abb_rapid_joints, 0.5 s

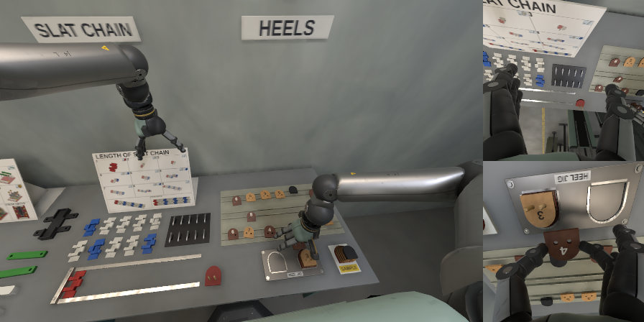R joints 81 61 -110 131 -70 -22 71, 341 -263 883, 1 1 -100, 6 100 1, 45, tips 0 -32 145, 23 78 145, 0 30 146, -23 82 144. L joints 121 21 -128 71 -75 36 -135, 640 221 1147, 0 0 -100, 0 -100 0, 126, tips 0 76 145, 23 -74 147, 0 -74 147, -23 -74 147. Torso joints 812. Base. Camera 137 -12 1543, 71 -10 -69, -14 -99 0
T_ROB_R: MoveAbsJ [81.3,60.5,-110.3,130.8,-70.1,-21.5,70.8], vmax, fine, tool0;
T_ROB_R: g_MoveTo 44.9;
T_ROB_R: Set_thumb [0.0,-32.3,144.6];
T_ROB_R: Set_index [23.0,78.2,144.9];
T_ROB_R: Set_middle [0.0,30.3,146.1];
T_ROB_R: Set_ring [-23.0,82.1,143.6];
T_ROB_L: MoveAbsJ [121.5,20.7,-128.2,71.4,-75.2,35.7,-134.6], vmax, fine, tool0;
T_ROB_L: g_MoveTo 126.1;
T_ROB_L: Set_thumb [0.0,75.7,144.9];
T_ROB_L: Set_index [23.0,-74.1,146.5];
T_ROB_L: Set_middle [0.0,-74.1,146.5];
T_ROB_L: Set_ring [-23.0,-74.1,146.5];
Set_torso [812.0];
Set_base [0.0,0.0,0.0];

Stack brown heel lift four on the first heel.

T_ROB_R: MoveAbsJ [82.6,68.8,-113.3,134.1,-68.9,-22.5,65.9], vmax, fine, tool0;
T_ROB_R: g_MoveTo 30.3;
T_ROB_R: Set_thumb [0.0,-16.4,140.8];
T_ROB_R: Set_index [23.0,78.9,144.5];
T_ROB_R: Set_middle [0.0,5.6,138.5];
T_ROB_R: Set_ring [-23.0,81.5,143.9];
T_ROB_L: MoveAbsJ [121.5,20.5,-128.3,71.1,-75.3,35.9,-134.7], vmax, fine, tool0;
Set_torso [811.0];
Set_base [0.0,0.1,0.0];
